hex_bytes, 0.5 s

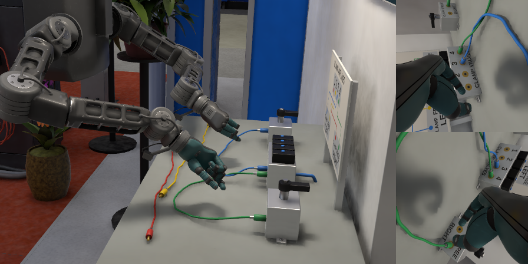R 70 583 1255, 54 48 -69, 59 36 72, 10, tips 15 29 124, 16 64 126, 6 43 74, -10 40 66. L 139 577 1620, 76 61 24, -30 0 95, 9, tips 15 -29 124, 16 -64 125, 7 -43 73, -10 -40 66. Base. Camera 1518, 1 33 94, 100 -3 0

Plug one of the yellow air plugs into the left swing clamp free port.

95A7F3563A528FDB42E55800800800800800800800800800800800800784D5987D5BF815605E638008008007F77EC802800800800800800800800800800
